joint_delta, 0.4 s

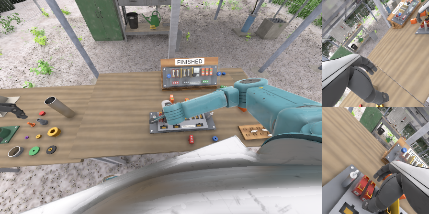R joints 59 38 -95 124 16 -94 104, 385 -138 54, 0 0 -100, 97 -24 0, 68, tips 14 6 124, 21 88 126, 4 88 125. L joints 63 99 -59 119 100 -51 -11, 388 400 264, 1 0 -100, -87 50 -1, 66, tips 15 -6 124, 21 -88 125, 4 -87 125. Torso joints 385. Base. Head -18 57. Camera 111 -22 588, 52 -17 -84, -31 -95 0

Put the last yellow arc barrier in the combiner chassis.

R507500502506509494500499t501500500i500500500m500500500 L499500499500499501500501t500500500i500500500m500500500
